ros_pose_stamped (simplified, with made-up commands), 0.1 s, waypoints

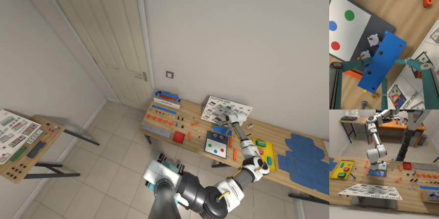R 662 -327 899, 1 0 -100, 99 14 1, 66, tips 0 -44 200, 32 20 199, -31 19 199. Base. Camera 37 23 1995, 44 24 -87, 47 -88 -1
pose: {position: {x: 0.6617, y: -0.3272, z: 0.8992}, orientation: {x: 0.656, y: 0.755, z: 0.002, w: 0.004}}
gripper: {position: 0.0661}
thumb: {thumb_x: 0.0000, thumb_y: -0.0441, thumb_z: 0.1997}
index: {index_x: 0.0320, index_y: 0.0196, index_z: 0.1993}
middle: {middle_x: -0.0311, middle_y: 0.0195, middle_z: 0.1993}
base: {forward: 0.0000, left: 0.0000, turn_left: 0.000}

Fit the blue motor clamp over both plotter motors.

pose: {position: {x: 0.6277, y: -0.3435, z: 0.9106}, orientation: {x: 0.656, y: 0.755, z: -0.003, w: 0.001}}
gripper: {position: 0.0510}
thumb: {thumb_x: 0.0000, thumb_y: -0.0284, thumb_z: 0.1972}
index: {index_x: 0.0287, index_y: 0.0088, index_z: 0.1981}
middle: {middle_x: -0.0273, middle_y: 0.0075, middle_z: 0.1973}
base: {forward: -0.0001, left: -0.0001, turn_left: 0.000}
